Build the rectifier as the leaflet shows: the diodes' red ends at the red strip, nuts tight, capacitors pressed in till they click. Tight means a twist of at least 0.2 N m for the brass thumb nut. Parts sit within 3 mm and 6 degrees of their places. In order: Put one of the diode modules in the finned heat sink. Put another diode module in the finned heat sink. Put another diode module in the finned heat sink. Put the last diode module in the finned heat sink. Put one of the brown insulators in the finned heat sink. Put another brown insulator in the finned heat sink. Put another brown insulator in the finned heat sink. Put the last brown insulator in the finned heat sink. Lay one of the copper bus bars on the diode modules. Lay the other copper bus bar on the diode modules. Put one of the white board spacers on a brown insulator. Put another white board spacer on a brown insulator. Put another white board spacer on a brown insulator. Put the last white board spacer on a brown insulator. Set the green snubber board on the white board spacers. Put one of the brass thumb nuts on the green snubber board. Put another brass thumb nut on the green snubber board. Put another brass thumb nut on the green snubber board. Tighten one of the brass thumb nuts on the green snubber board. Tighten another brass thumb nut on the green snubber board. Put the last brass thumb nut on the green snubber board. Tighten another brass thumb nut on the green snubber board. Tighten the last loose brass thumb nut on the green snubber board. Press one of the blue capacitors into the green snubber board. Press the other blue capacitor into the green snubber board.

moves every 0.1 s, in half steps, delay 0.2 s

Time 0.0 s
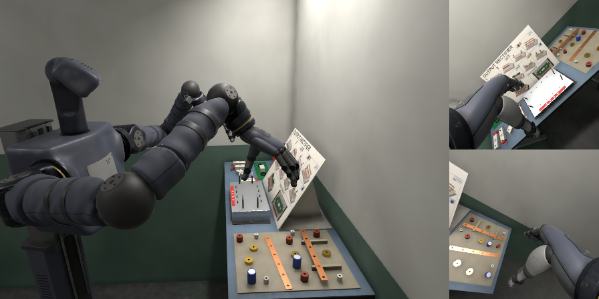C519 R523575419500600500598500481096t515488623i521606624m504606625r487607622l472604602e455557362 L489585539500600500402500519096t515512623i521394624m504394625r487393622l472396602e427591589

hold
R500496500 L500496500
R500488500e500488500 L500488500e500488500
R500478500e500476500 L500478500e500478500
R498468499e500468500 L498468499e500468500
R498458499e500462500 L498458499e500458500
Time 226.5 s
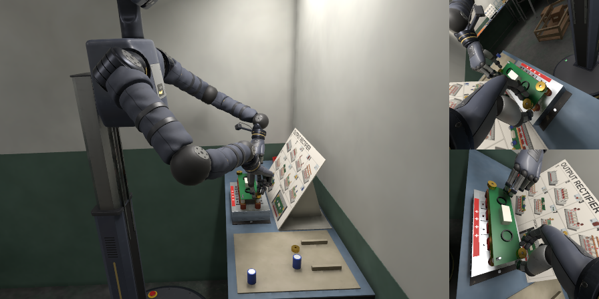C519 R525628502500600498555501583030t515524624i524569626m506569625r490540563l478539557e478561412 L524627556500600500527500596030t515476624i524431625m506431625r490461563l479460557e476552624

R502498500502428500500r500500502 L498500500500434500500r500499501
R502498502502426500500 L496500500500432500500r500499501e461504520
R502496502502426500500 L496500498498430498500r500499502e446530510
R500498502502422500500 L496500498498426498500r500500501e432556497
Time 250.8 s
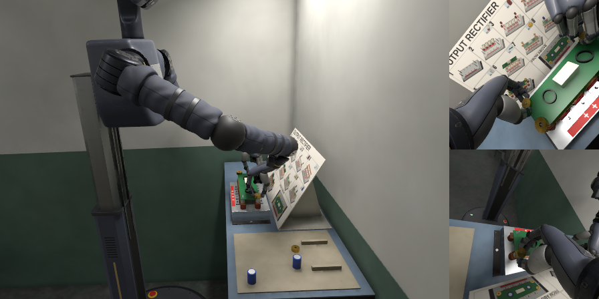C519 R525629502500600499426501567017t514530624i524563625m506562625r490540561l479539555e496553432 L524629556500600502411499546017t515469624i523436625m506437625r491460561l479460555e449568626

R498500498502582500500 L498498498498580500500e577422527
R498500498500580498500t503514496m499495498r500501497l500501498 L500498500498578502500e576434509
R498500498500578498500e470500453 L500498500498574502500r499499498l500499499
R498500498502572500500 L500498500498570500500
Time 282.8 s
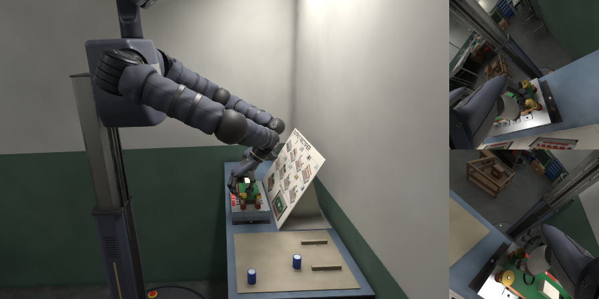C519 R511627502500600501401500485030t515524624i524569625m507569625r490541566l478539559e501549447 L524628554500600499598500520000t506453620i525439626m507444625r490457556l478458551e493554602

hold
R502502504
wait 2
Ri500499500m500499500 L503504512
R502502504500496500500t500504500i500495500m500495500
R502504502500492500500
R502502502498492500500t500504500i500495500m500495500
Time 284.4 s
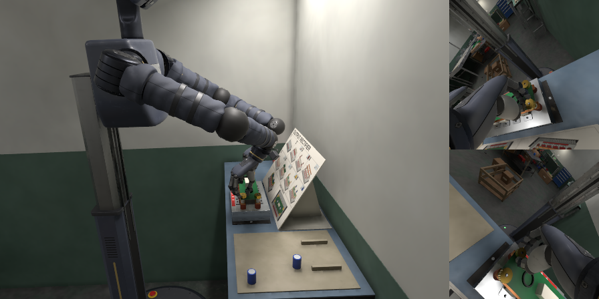C519 R511628502500600500403500475018t515530624i524563626m506564625r490541565l479539558e502548450 L524628554500600499598500520000t506453620i525439626m507444625r490457556l478458551e493554602

R500502502500614500500l501501498
R500502502500614500500r500500497l500500498
R502500502500612500500t502514496r500501497l500500498e452504404
R502502502502604500500
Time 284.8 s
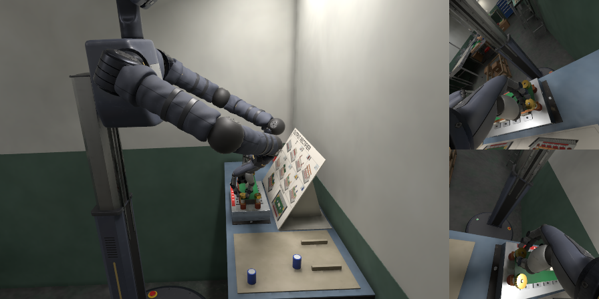C519 R511628502500600499419501559017t515531624i524562625m506563625r490541561l479540555e494553426 L524628554500600499598500520000t506453620i525439626m507444625r490457556l478458551e493554602

R500502502502594498500r500501497l500501498
R500500502500588498500e458506446
R500500504500584500500e440538461
R500500504502580500500r500501499l500501499e413574478
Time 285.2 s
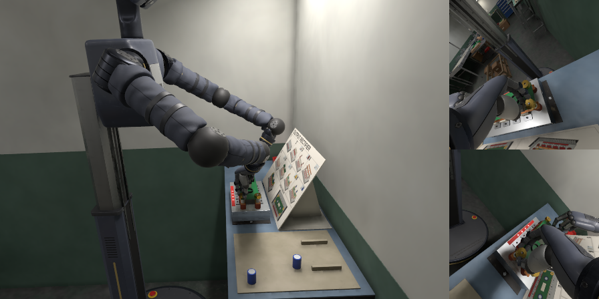C519 R511628501500600500475500597017t515531624i524563625m506563625r490541558l479540553e486552414 L524628554500600499598500520000t506453620i525439626m507444625r490457556l478458551e493554602

R500502504500584500500e404584494
R500502504498590500500
R500502504498594498500
R500502504498602498500t503515496r500501499
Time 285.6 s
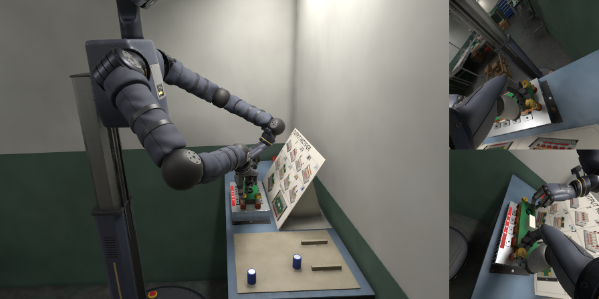C519 R511628502499600500545500589017t514531624i524562625m506563625r490542556l478541551e466569409 L524628554500600499598500520000t506453620i525439626m507444625r490457556l478458551e493554602

R500502504498612500500
R502500504498616500500
R502500504498616500500
R500500504496616500500e460544634
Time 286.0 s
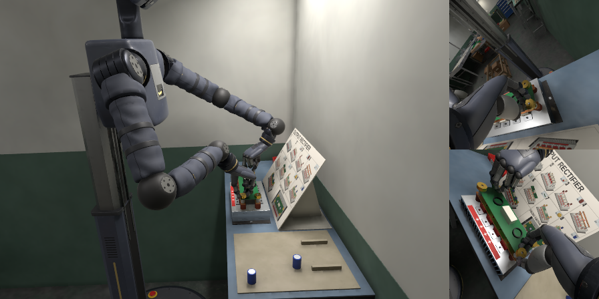C519 R511628502499600501592500540017t515531624i524562625m506563625r490543556l478542551e452582420 L524628554500600499598500520000t506453620i525439626m507444625r490457556l478458551e493554602

R500500504496610500500
R500500506496592500500
R500498506498568500500e500506582
R500500506498534502500
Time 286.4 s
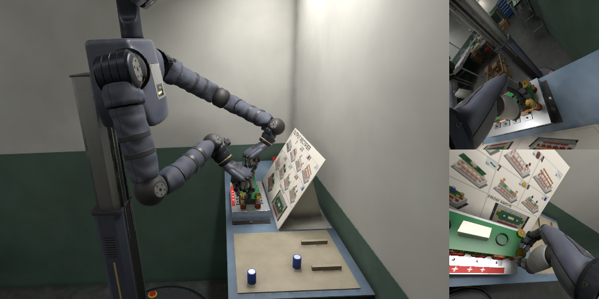C519 R511628502500600501590501456017t516530624i524562625m506562625r490543556l478542551e442592447 L524628554500600499598500520000t506453620i525439626m507444625r490457556l478458551e493554602

R500500504498510502500
hold
hold
R500500504498494500500t502511497i499494499m500495499
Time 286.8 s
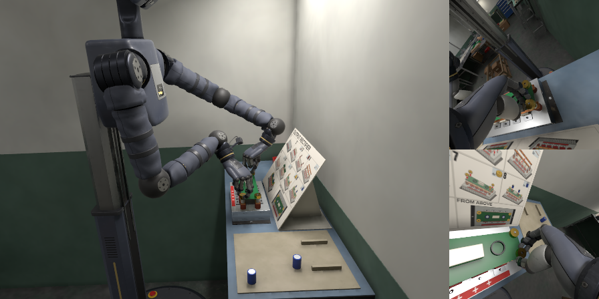C519 R511628502500600501571500430017t515531624i524562625m506563625r490543556l478542551e442593458 L524628554500600499598501520000t506453620i525439626m507444625r490457556l478458551e493554602

R500498504498484500500t500503499i500498499m500499499 Lt510495499i497510497m499505497r500501502l501501502
R502496504500448500500t500499500i500501500m500501500 Lt509511503i499499499m500494500r500502507l501503504
R502496504500410500500t499498500i500502500m500502500 L503502512t507521504i499492499m500487500r500501506l500501505
R502496502500394500500t500496500i500503500m500503500e522476373 Lt508524504i500492499r500501504l500501504
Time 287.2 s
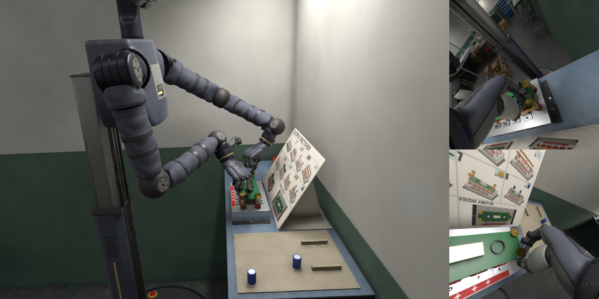C519 R511628502500600500579500438018t516530624i524564626m506564625r490543556l478542551e442593452 L524628555500600499598500520000t506453620i525439626m506443625r490458557l478459552e493554602

R502498502500392500500t500495500i500504500m500504500r500500501 L502502508t511522504i499493500r500500502
R500500500502390502500t500495500i500504500r500499502l500499504 L502490502500494500500t509516502r500500502l500500502
R498500498502390502500t500498500r500498506l500499503e557434386 L502474498500486500500t503503500i499500500r500500502l500500502
R500500496502390500500i499501500r500499504l501498506 L500478498500460500500t499496500r500500502
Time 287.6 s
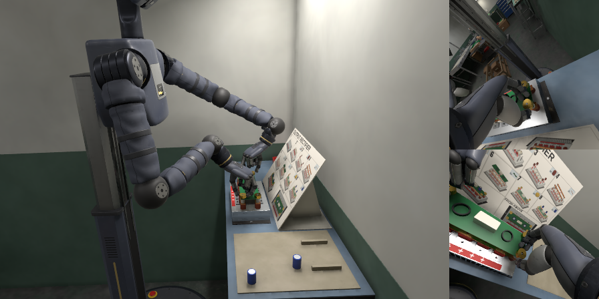C519 R511627502500600499600500503026t516526625i524567625m506567625r490543556l478542551e446589432 L525628556500600500598500520029t514476624i524431625m507431625r490459563l478460556e493554603

R500500496502392502500r500497504 L498492500500432500500t497494500i500501500e470500547
R502500498502402502500r500498504l500500503 L498500502500420500500r500501501l501500501e459502556
R504498500502410502500l500500502 L500500504498416500500r500501501
R504498500502412502500 L500500504498416500500
